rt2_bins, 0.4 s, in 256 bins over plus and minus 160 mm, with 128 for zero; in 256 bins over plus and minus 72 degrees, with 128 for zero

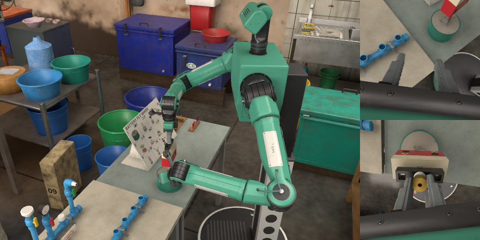R 459 37 307, 0 0 -100, -1 -100 0, 23. L 444 345 305, 30 -64 -70, -91 -42 -1, 50. Base. Camera 337 1480 1277, 4 -86 -51, -100 -5 0

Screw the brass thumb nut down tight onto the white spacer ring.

0 128 128 128 129 128 39 255 128 128 128 128 128 128 138 128 128 128
